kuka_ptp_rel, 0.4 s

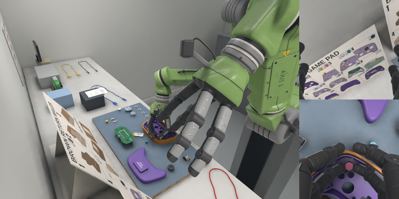R joints -14 -28 63 66 48 -103 77, 473 -31 55, 19 33 -93, 86 -51 0, 10, tips 18 -13 147, 18 13 147, -18 13 146, -18 -14 147. L joints 23 7 57 93 118 161 167, 554 361 401, 64 12 -76, -16 -94 -29, 126, tips 18 74 147, 18 -74 147, -18 -74 147, -18 74 147. Torso joints 765. Base. Camera 654 596 622, -19 -84 -51, -98 22 0

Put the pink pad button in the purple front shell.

R: GRIP(17.6)
R: SET_thumb({thumb_x 0.0, thumb_y -3.9, thumb_z -0.1})
R: SET_index({index_x 0.0, index_y 4.4, index_z -0.1})
R: SET_middle({middle_x 0.0, middle_y 4.9, middle_z 0.6})
R: SET_ring({ring_x 0.0, ring_y -4.8, ring_z 0.2})
